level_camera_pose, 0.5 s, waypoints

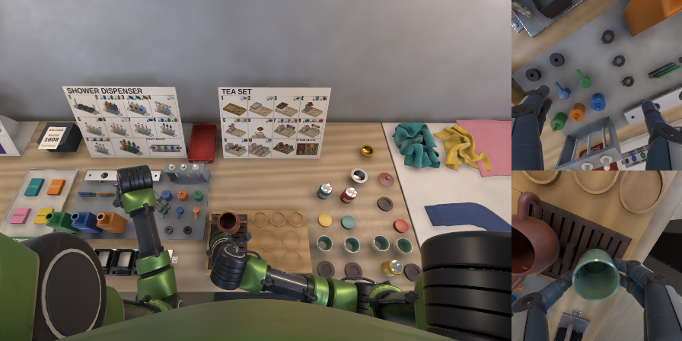R -92 805 123, 0 100 0, 46 0 -89, 48, tips 0 -35 144, 12 30 146, -12 31 146. L -371 777 306, 0 100 0, -82 0 57, 126, tips 0 75 145, 12 -74 146, -12 -74 146. Base. Head 0 62. Camera 1694, 0 88 47, 100 0 0
R477701281500600500546500411048t500500500i500500500m500500500 L407694327500600500418500557126t500500500i500500500m500500500 B500500500 E500500

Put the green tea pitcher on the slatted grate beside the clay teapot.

R477701281500600500546500411053t500497500i500503500m500503500 Lt500501500
